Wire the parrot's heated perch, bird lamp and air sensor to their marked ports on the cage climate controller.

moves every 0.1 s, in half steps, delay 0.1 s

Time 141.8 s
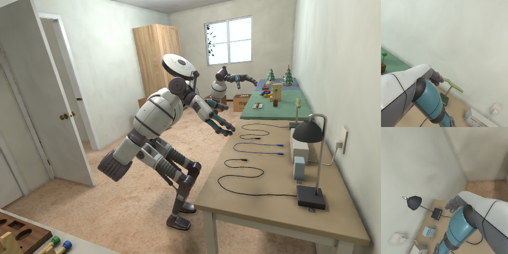C520 R530567455586547519498541409119t521486652i530630654m506630655e401606446 L602569641525547415403508476119t521513652i530370654m506370654e535644738

hold
E491499
E469496
E437493
E402489
E373486
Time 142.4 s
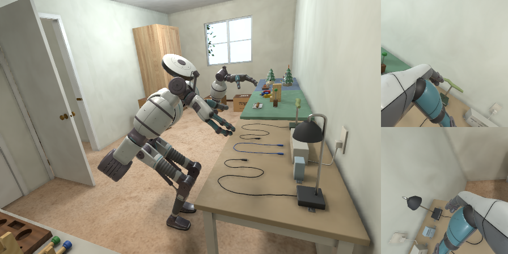C520 R530567455586547519498541409119t521486652i530630654m506630655e401606446 L602569641525547415403508476119t521513652i530370654m506370654e535644738

E355483
E349483
E357484
E377486
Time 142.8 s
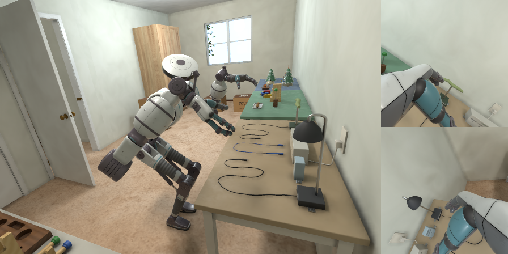C520 R530567455586547519498541409119t521486652i530630654m506630655e401606446 L602569641525547415403508476119t521513652i530370654m506370654e535644738

E408489
hold
hold
hold
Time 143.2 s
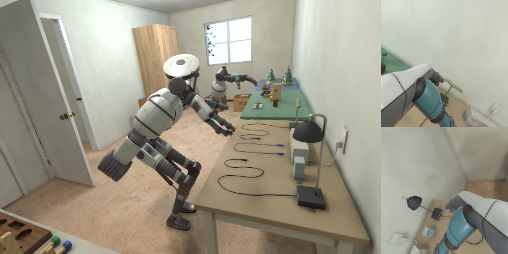C520 R530567455586547519498541409119t521486652i530630654m506630655e401606446 L602569641525547415403508476119t521513652i530370654m506370654e535644738

hold
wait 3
E501500
E514502
E536504
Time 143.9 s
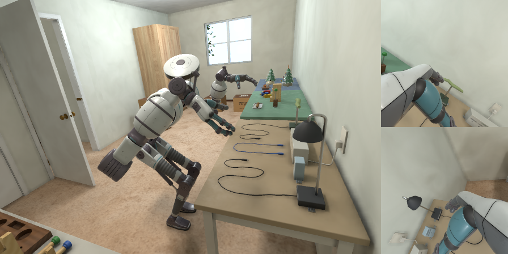C520 R530567455586547519498541409119t521486652i530630654m506630655e401606446 L602569641525547415403508476119t521513652i530370654m506370654e535644738

E567507
E597510
E625512
E647514
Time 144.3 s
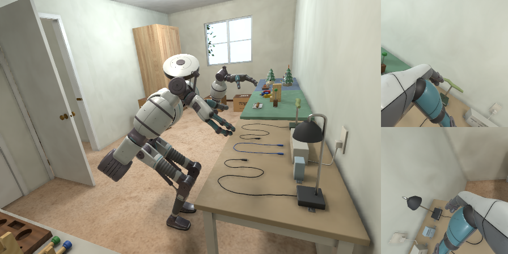C520 R530567455586547519498541409119t521486652i530630654m506630655e401606446 L602569641525547415403508476119t521513652i530370654m506370654e535644738

E663516
E672517
E673517
E667516
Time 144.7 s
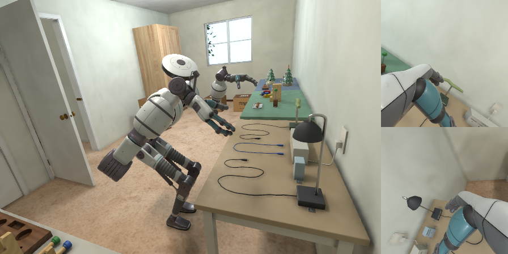C520 R530567455586547519498541409119t521486652i530630654m506630655e401606446 L602569641525547415403508476119t521513652i530370654m506370654e535644738

E653515
E632513
E605511
E574507
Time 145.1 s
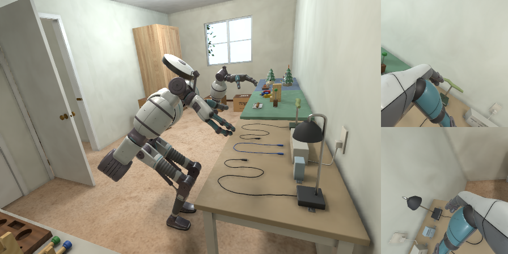C520 R530567455586547519498541409119t521486652i530630654m506630655e401606446 L602569641525547415403508476119t521513652i530370654m506370654e535644738

hold
hold
hold
hold
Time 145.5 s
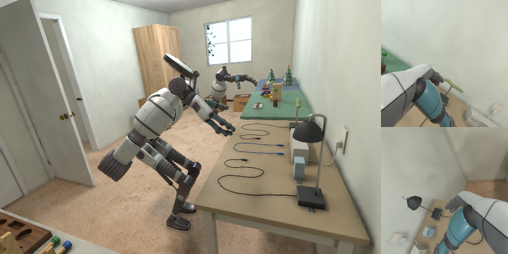C520 R530567455586547519498541409119t521486652i530630654m506630655e401606446 L602569641525547415403508476119t521513652i530370654m506370654e535644738

hold
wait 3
Li498500500m500512500
Li495500500m500542491
Li493500499m501567464
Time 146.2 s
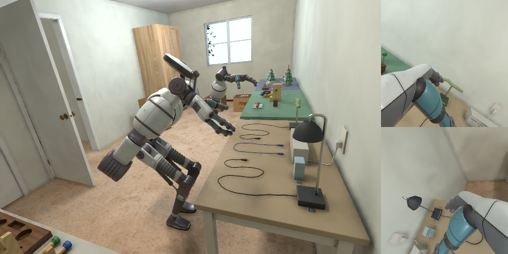C520 R530567455586547519498541409119t521486652i530630654m506630655e401606446 L602569641525547415403508476119t521514652i529370654m506378654e535644738

Li494500499m502558446
Lm501530455
Lm501508479
Lm501503491
